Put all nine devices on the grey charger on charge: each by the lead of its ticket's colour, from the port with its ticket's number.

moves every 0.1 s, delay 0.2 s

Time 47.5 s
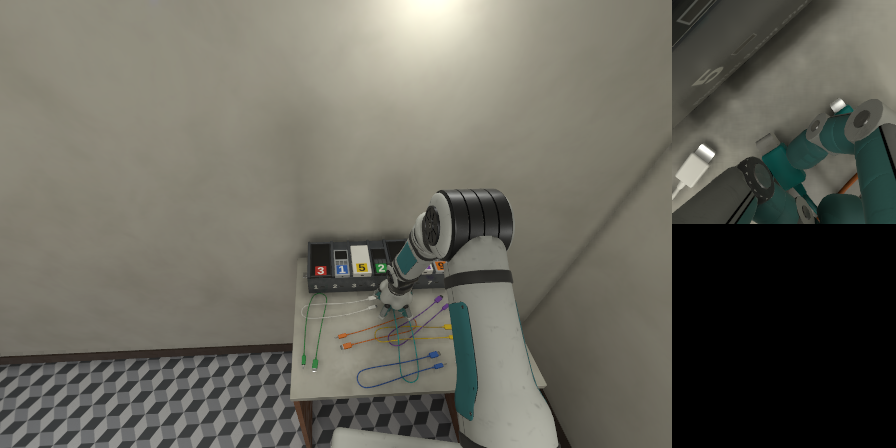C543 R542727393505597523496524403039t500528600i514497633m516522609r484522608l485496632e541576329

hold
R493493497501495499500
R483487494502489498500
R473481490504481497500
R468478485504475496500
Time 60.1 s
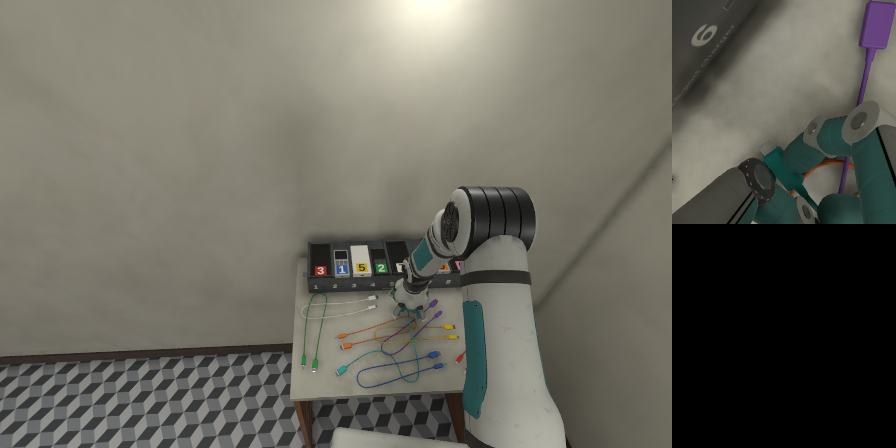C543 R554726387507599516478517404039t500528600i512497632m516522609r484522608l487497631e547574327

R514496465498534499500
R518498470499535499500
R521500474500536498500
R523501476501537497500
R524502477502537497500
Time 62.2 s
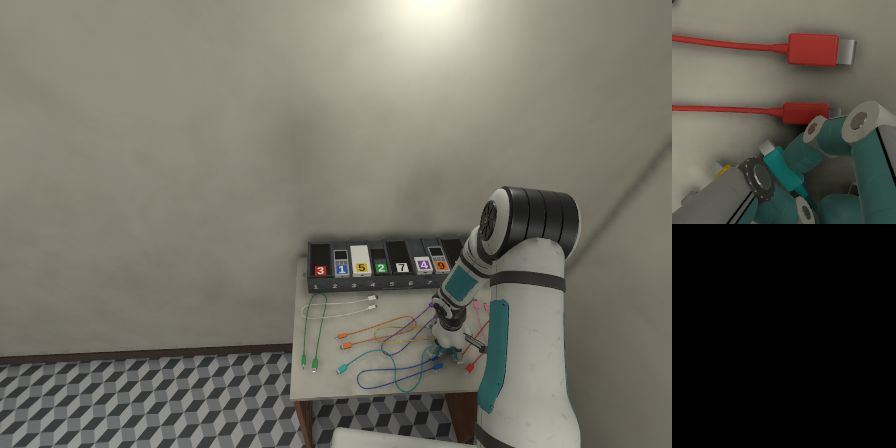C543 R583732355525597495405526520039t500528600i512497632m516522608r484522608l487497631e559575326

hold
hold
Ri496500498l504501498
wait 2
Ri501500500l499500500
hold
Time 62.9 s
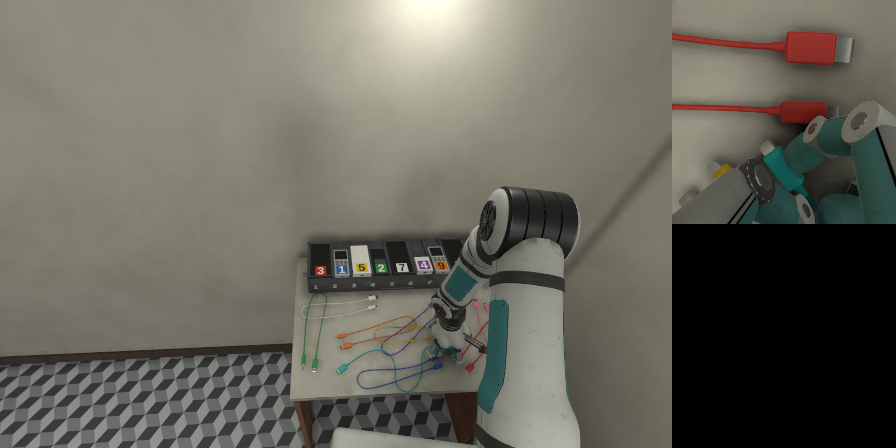C543 R582732355525597495405526520038t500528600i512497632m516522608r484522608l487497632e559575327

Ri501499500l499499500
Ri501498501l499498501
Ri501498501l499498501
Ri502499501l498499501
Ri502500501l498500501
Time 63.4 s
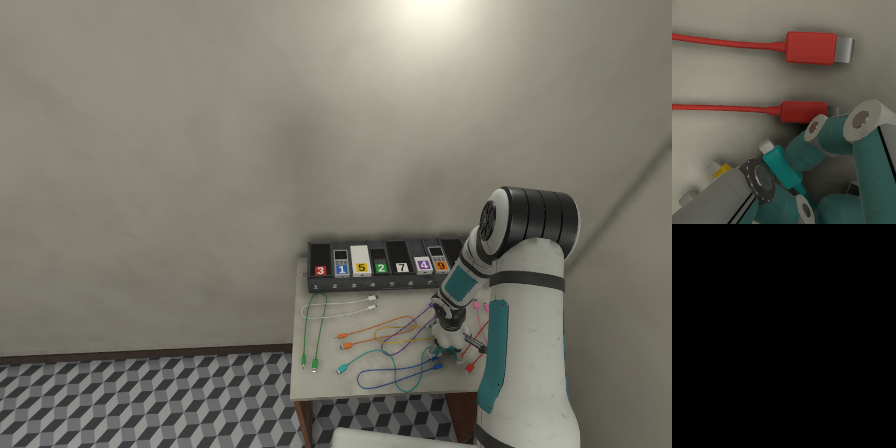C543 R582732355525597495405526520038t500528600i513496632m516522608r484522608l486496632e559575327

Ri502500501l498500501
Ri502500501l498500501
Ri502499501
Ri502499501
Ri502499501l498499501
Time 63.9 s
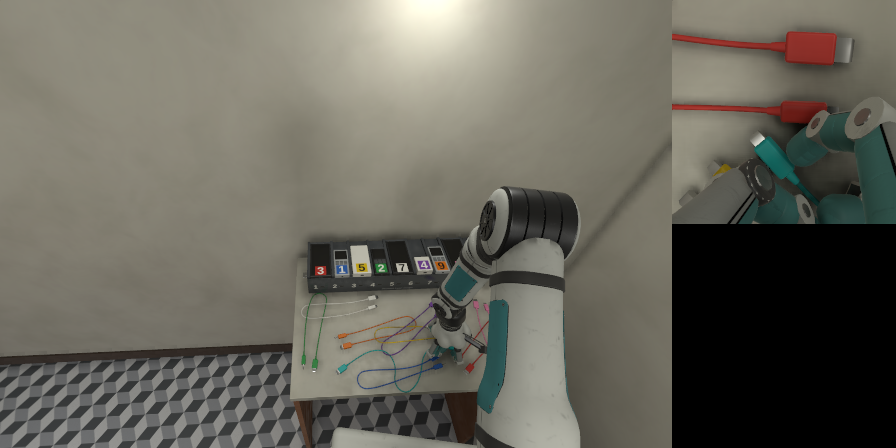C543 R582732355525597495405526520038t500528600i516496633m516522608r484522608l484495633e559575327

R501498499i504499502l496499502
R501494498
R501487496i504499502l496499502
R501478494i504498502l496498502
R501473493
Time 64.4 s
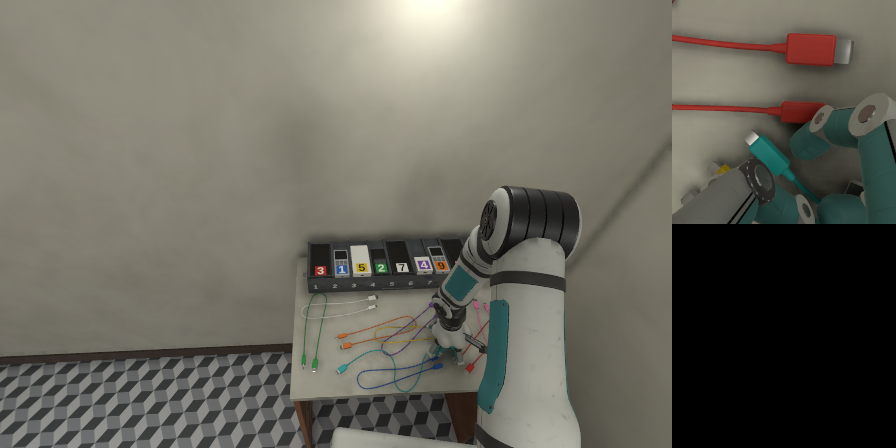C543 R582731355525597495405526520039t500528600i519494635m516522608r484522608l481494635e559574326

R500482495i504498502l496498502
R500494497i504499502l496499502
Ri504499502l496499502
Ri504499502l496499502
R501498501500499500500i520493506l480493506
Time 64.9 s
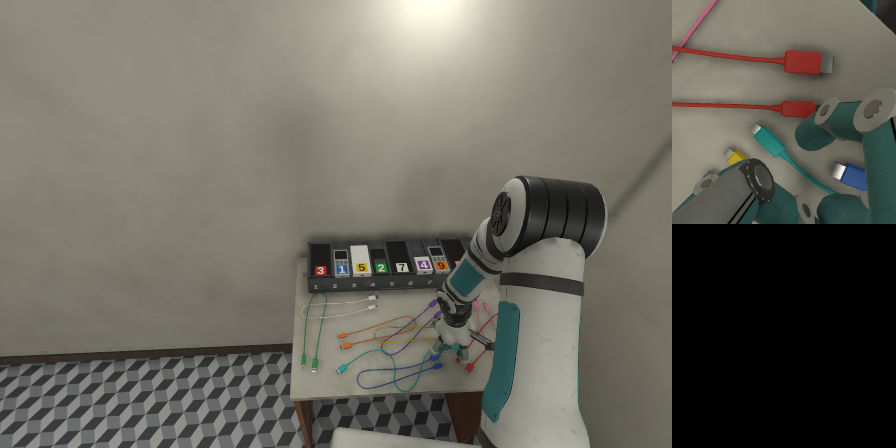C543 R582722353525597495405526520039t500528600i524492638m516522608r484522608l476492637e558567321

R504495511501493501500i520493506l480493506
R506493521501487502500i521493505l480493505
R507501524500484503500i517494503l484495503
R506510522500485502500i512496502l488496502
R504509513500491501500
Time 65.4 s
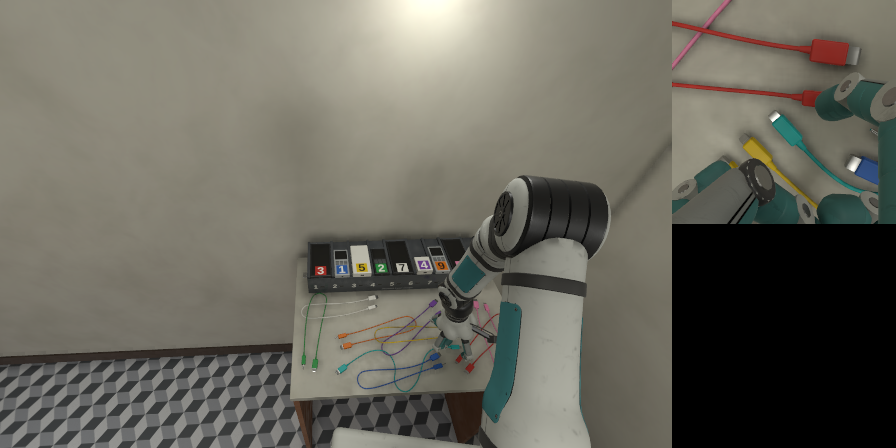C543 R584721358525597498404525510039t500528600i544486645m516522608r484522608l456486644e559566320

Rl496499501
R500499499
hold
hold
hold
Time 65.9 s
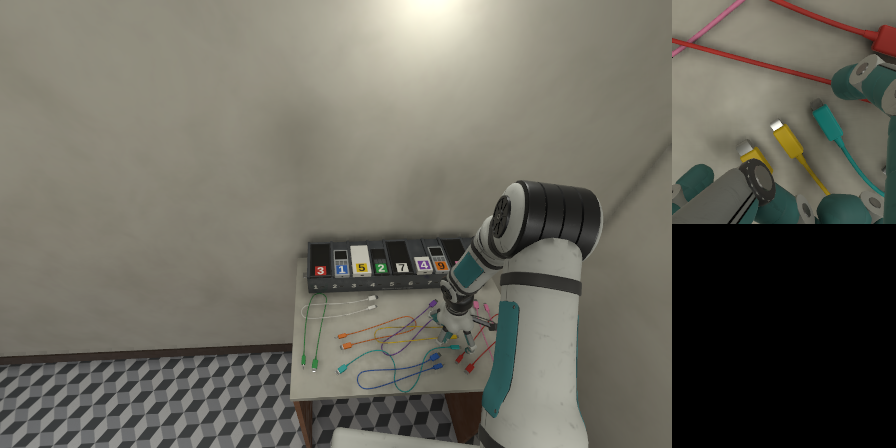C543 R585724365523597501403523496039t500528600i556482647m516522608r484522608l443482647e561570323

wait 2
Ri495502500l506502500
Ri497501501l503501501
Rt500500501i495502501l503501501
Ri493502499l507502499
Ri493502499l507502499
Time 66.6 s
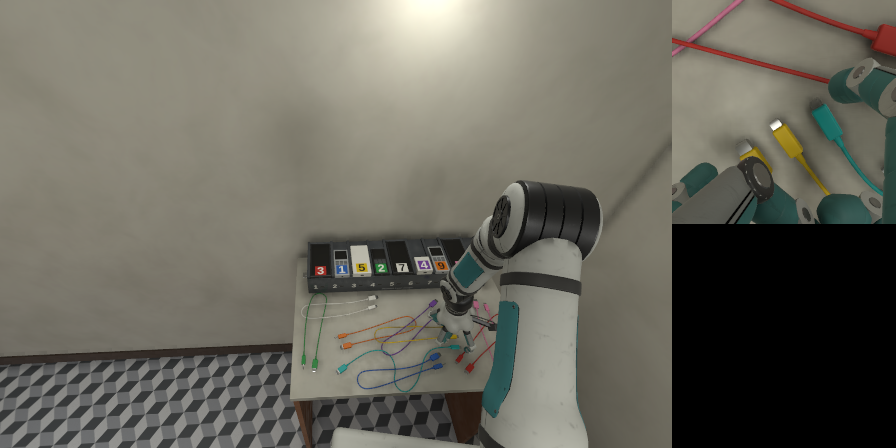C543 R585724364523597501403523496039t500528600i553483647m516522608r484522608l447483647e561570323

Ri493502499l507502499
Ri493502499l507502499
Ri493502499l507502499
Ri493502499l507502499
Rt500500501i493502498l507502499
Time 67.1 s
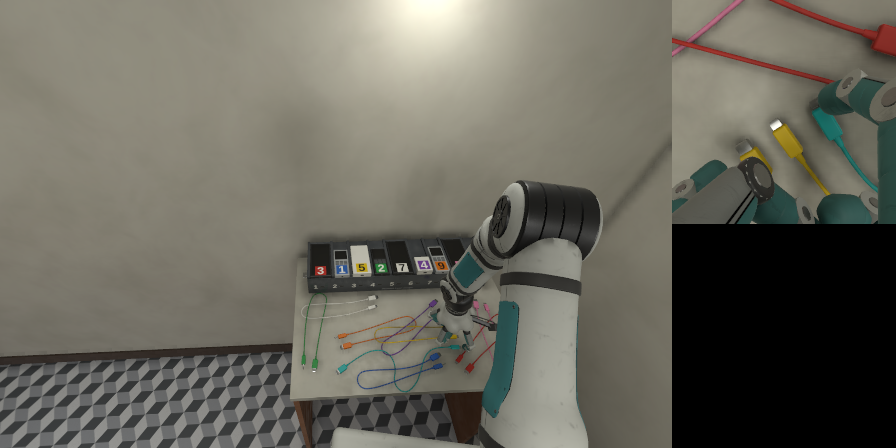C543 R585724364523597501403523496039t500528600i543486646m516522608r484522608l457486646e561570323

Ri493502498l507502498
Rt500500499i494502498l507502498
R501501499i491503497l509503497
R501508499i491503497l509503497
R500515499i492503497l508503497
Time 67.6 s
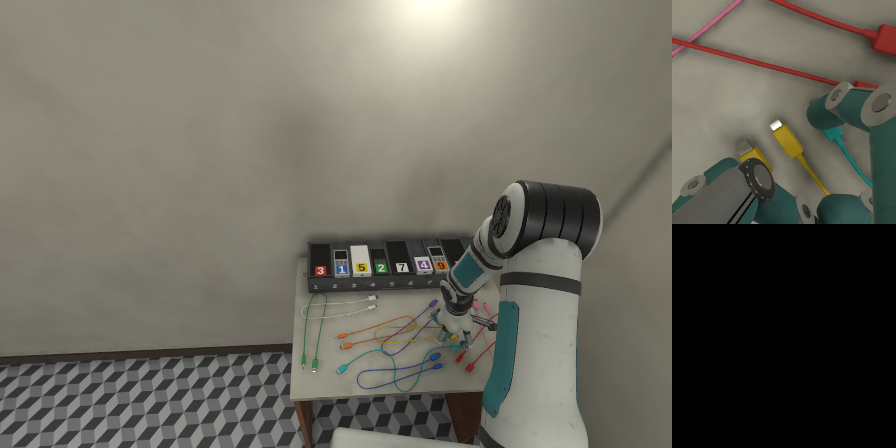C543 R585724365523597501403523496039t500528600i533489643m516522608r484522608l467489643e561570323

R500514499i492503496l508503496
R500509500i492503496l508503496
R500507499i492503496l508503496
R500508498500500501500i492503496l508503496
R500507498i492503495l507504495
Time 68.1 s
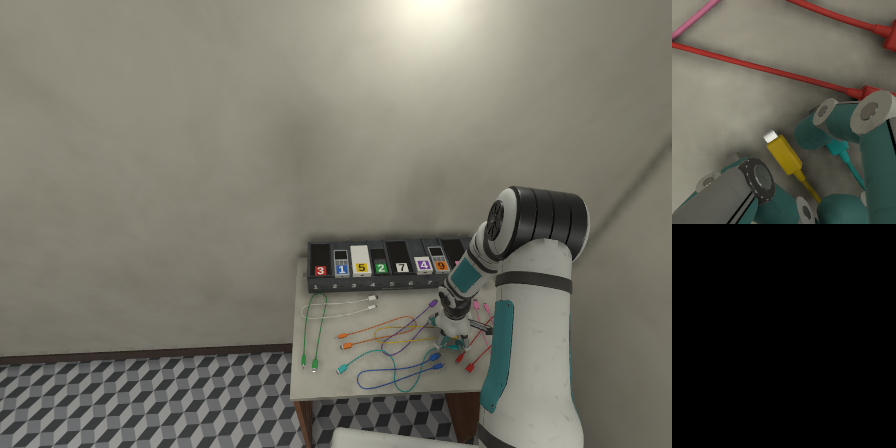C543 R585730365523597501403523496039t500528600i521493638m516522608r484522608l480493637e561575326

R501505498i493503495l507504495
Ri493503495l506504495
R500501499i494504494l506504494
Ri494503495l506503495
Rl505502496
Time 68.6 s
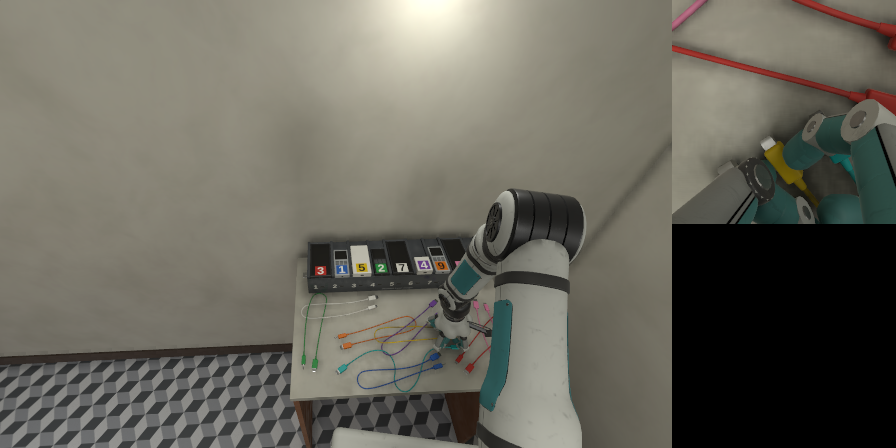C543 R585732365522598501402522496039t500528600i513496632m516522608r484522608l487497631e562576327

Ri496500497l505500497
hold
R500498498
R500495498
R501491499
R501488499
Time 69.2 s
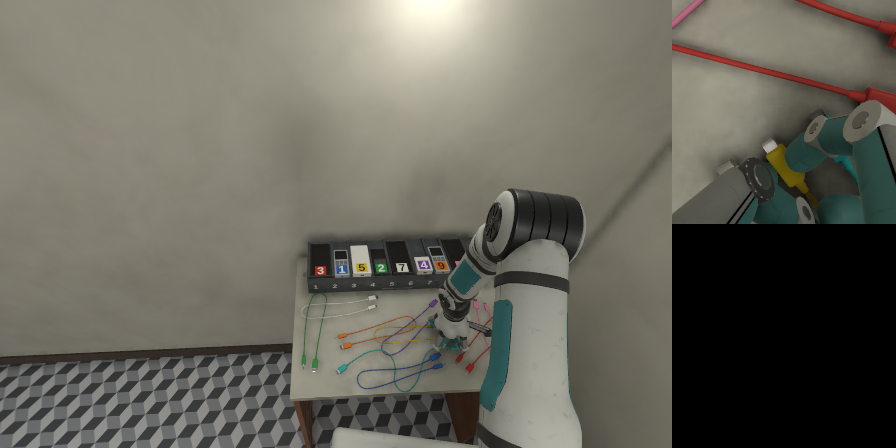C543 R585732364522598501402522496039t500528600i513497631m516522608r484522608l487498631e562576326

R500487499
R500488499
hold
hold
hold
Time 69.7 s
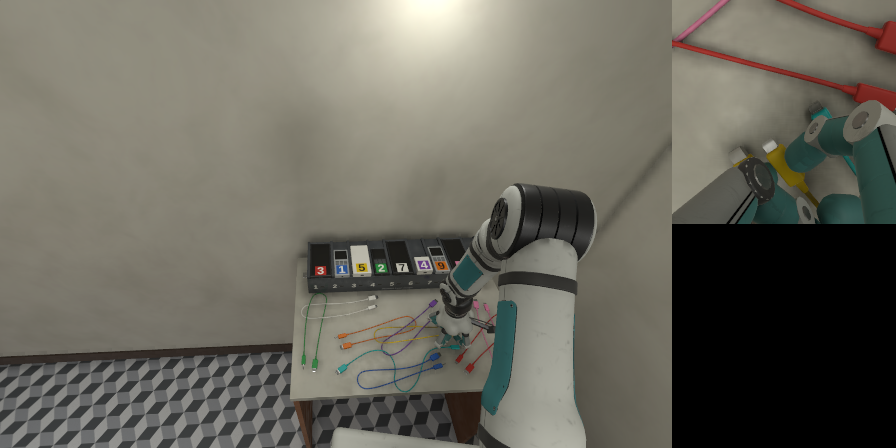C543 R585726364522598501402522496039t500528600i513497631m516522608r484522608l487498631e561572324

hold
R496490494501504500500
R491480488502508501500
R485468481504514502500
R480459476506521504500
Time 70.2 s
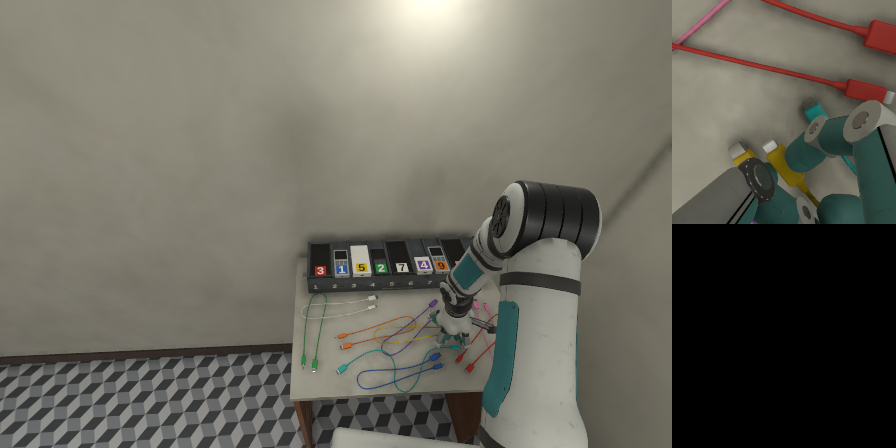C543 R583722362521598501402521502039t500528600i513497631m516522608r484522608l487498631e560568321

R475455473507526505500
R471458473507529505500
R463466476506529506500
R456475480505529508500
R450485485504530509500
